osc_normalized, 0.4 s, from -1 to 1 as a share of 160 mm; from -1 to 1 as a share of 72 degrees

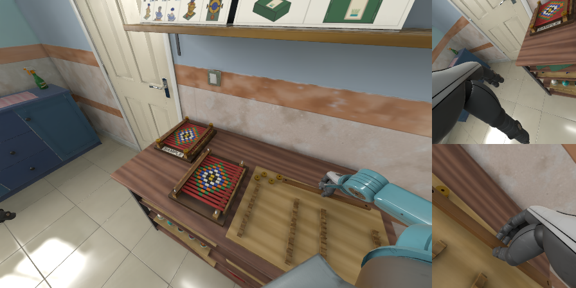R 276 -565 884, 0 0 -100, 68 -74 -1, 13, tips 15 34 124, 24 61 125, 7 62 125. L 367 336 1105, 0 0 -100, -100 0 0, 96, tips 15 12 123, 21 -106 124, 4 -106 125. Base. Head -22 41. Camera 127 -31 1431, 70 -28 -65, -37 -93 0

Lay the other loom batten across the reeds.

[0.274, 0.465, 0.118, -0.001, -0.003, 0.196, 1.00, -0.004, -0.033, 0.019, 0.001, 0.009, 0.007, 0.001, 0.014, 0.008, 0.000, 0.000, 0.000, 0.000, 0.000, 0.000, -1.00, 0.000, 0.000, 0.000, 0.000, 0.000, 0.000, 0.000, 0.000, 0.000, 0.000, 0.000, 0.000, 0.000, 0.000]
